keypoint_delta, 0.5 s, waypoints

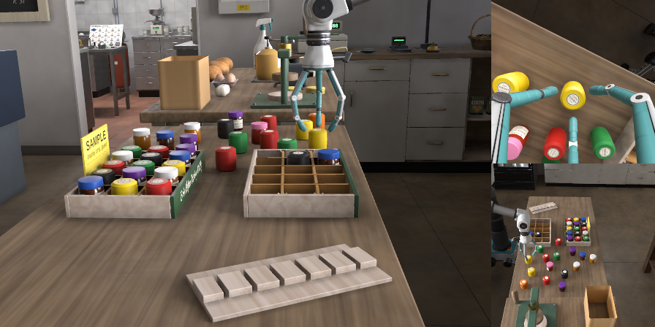R 177 288 1369, 0 100 0, -17 0 -99, 62, tips 0 -37 199, 32 19 199, -33 19 199. Base. Camera 351, -1 27 96, 100 3 0

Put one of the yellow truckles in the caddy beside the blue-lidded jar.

R501518500496501485501501515t500508500i493495500m507496500 B500500500
